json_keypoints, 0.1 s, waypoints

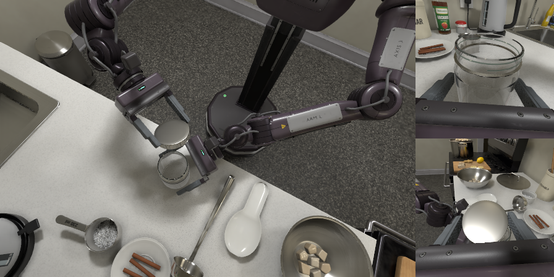R 646 -112 204, 28 88 -39, 96 -24 15, 82. L 704 -87 44, 80 -53 -28, -56 -83 0, 110. Camera 799 29 652, -36 -12 -92, -47 88 7
{"right": {"points": [612.1, -217.1, 250.4, 597.2, -99.4, 196.2, 694.9, -124.0, 211.7]}, "left": {"points": [607.7, -23.3, 77.0, 667.6, -141.3, 43.9, 739.6, -33.4, 44.0]}}

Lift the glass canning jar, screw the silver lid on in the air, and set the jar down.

{"right": {"points": [612.2, -217.1, 251.5, 602.2, -100.9, 197.4, 690.4, -123.3, 211.4]}, "left": {"points": [610.0, -25.0, 74.5, 669.6, -143.0, 41.4, 741.9, -35.4, 41.6]}}
